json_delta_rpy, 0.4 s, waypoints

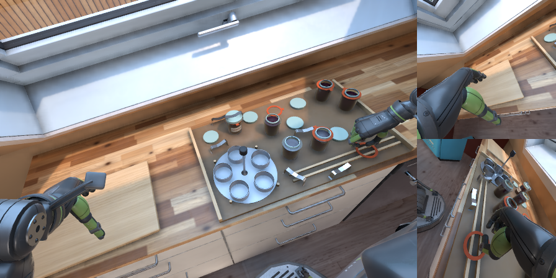R 298 -447 49, 0 0 -100, 53 85 0, 8, tips 18 31 106, 18 63 108, 6 44 74, -10 40 66, -22 39 60. L 463 336 307, 0 0 -100, -100 0 0, 96, tips 15 12 123, 21 -106 124, 4 -106 125, -13 -107 122, -28 -104 102. Base. Camera 149 156 720, 60 -23 -77, -53 -84 -16

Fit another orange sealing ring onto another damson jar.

{"right": {"position": {"x": 3.0, "y": 0.7, "z": -34.2}, "rotation": {"roll": -0.4, "pitch": -0.4, "yaw": 0.6}, "thumb": {"thumb_x": -0.2, "thumb_y": -0.4, "thumb_z": -0.3}, "index": {"index_x": 0.0, "index_y": -0.1, "index_z": -0.1}, "middle": {"middle_x": 0.0, "middle_y": 0.1, "middle_z": 0.2}, "ring": {"ring_x": -0.1, "ring_y": 0.2, "ring_z": -0.4}, "little": {"little_x": 0.2, "little_y": 0.0, "little_z": 0.1}}, "left": {"position": {"x": -0.3, "y": 0.7, "z": -0.2}, "thumb": {"thumb_x": -0.1, "thumb_y": 0.0, "thumb_z": 0.0}}, "base": {"forward": 0.1, "left": 0.1, "turn_left": 0.0}}
